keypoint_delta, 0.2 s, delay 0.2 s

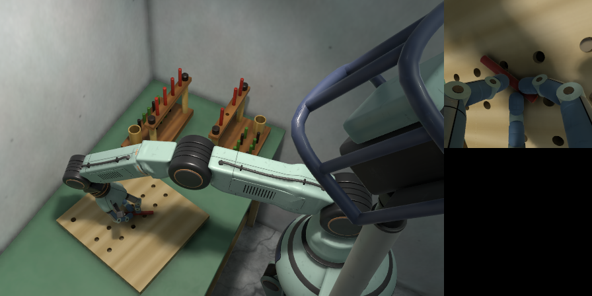R -203 1165 645, 46 89 3, -89 46 -6, 13, tips 0 -21 146, 11 4 142, -11 4 142. Camera 1207, 6 78 62, 100 -7 0

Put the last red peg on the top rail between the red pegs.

R500493500489507499511495501i493499497m507499497
